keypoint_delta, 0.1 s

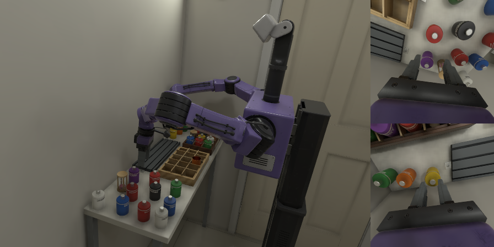R -19 581 1518, 0 100 0, -33 0 -94, 30. L -132 559 980, -5 100 -2, -14 -3 -99, 57. Base. Camera 677, 3 36 93, 100 -9 0

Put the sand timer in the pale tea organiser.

R500500500 L441506463498502507518500502 B500500500
